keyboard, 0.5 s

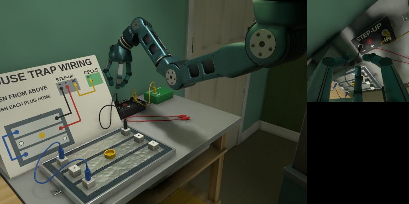R -146 366 1026, -15 98 -14, 94 10 -32, 29, tips 0 -23 152, 20 11 152, -20 11 152. Camera 510, 0 40 92, 100 0 0

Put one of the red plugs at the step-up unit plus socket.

> d89 f18 s6 i6 e12 l18
